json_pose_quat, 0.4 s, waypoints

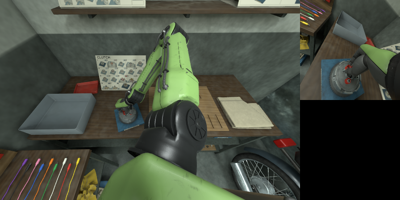R 378 -314 116, 0 0 -100, 99 12 0, 3, tips 15 34 125, 15 61 126, 6 44 66, -10 42 59. Base. Head -66 52. Camera 80 -69 692, 25 -56 -79, -91 -41 0
{"arm": {"position": [0.378, -0.314, 0.116], "rotation": [0.001, -0.662, -0.749, 0.000], "gripper": 0.003, "thumb": [0.015, 0.034, 0.125], "index": [0.015, 0.061, 0.126], "middle": [0.006, 0.044, 0.066], "ring": [-0.010, 0.042, 0.059]}, "base": [0.000, 0.000, 0.000], "head": [-1.153, 0.909]}

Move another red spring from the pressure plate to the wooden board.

{"arm": {"position": [0.378, -0.313, 0.179], "rotation": [0.000, -0.662, -0.749, 0.000], "gripper": 0.000, "thumb": [0.016, 0.043, 0.123], "index": [0.016, 0.052, 0.124], "ring": [-0.010, 0.041, 0.059]}}
